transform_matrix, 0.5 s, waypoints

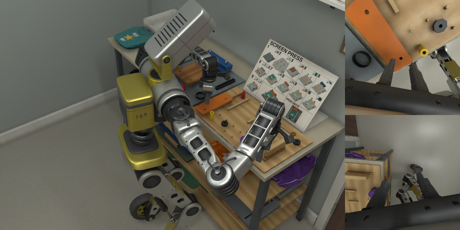R 299 -389 1056, 0 0 -100, -83 -56 0, 60. L 321 133 900, 0 0 -100, -52 -86 0, 32. Base. Camera -311 -1139 2051, 25 71 -66, 94 -34 -1
right matrix: 0.556 -0.831 -0.004 0.299 -0.831 -0.556 -0.002 -0.389 -0.001 0.004 -1.000 1.056; gripper: 0.060
left matrix: 0.856 -0.517 0.000 0.321 -0.517 -0.856 0.002 0.133 -0.001 -0.002 -1.000 0.900; gripper: 0.032
base: 0.000 0.000 0.000

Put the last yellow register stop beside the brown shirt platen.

right matrix: 0.556 -0.831 -0.004 0.299 -0.831 -0.556 -0.001 -0.389 -0.001 0.004 -1.000 1.056
left matrix: 0.759 -0.651 0.001 0.322 -0.651 -0.759 0.000 0.078 0.000 -0.001 -1.000 0.900
